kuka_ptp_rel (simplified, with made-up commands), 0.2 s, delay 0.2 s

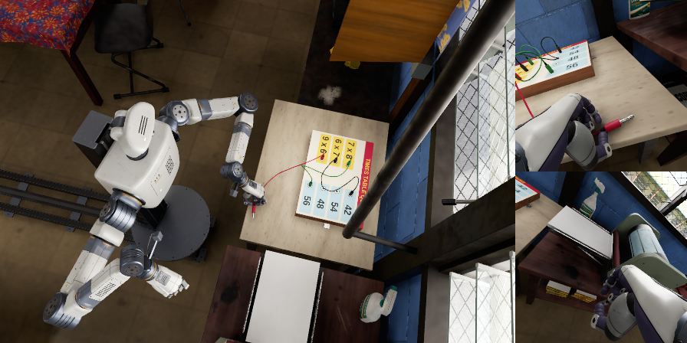R joints 133 94 -90 138 -88 97 -131, 350 -351 292, 0 0 -100, 99 -10 0, 6, tips 17 32 107, 18 63 108, 6 43 74, -10 40 66, -21 39 60. L joints 55 46 -80 129 22 -81 106, 468 96 8, 9 -33 -94, -96 -28 0, 8, tips 18 -31 107, 18 -63 108, 6 -44 74, -10 -40 66, -21 -39 59. Torso joints 624. Base. Camera 644 -440 1682, -12 38 -92, 93 36 3

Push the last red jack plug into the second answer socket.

R: GRIP(6.7)
L: PTP_REL {A1 -0.50, A2 -0.01, A3 -0.20, A4 -0.35, A5 -0.62, A6 0.46, A7 0.08}
L: GRIP(7.2)
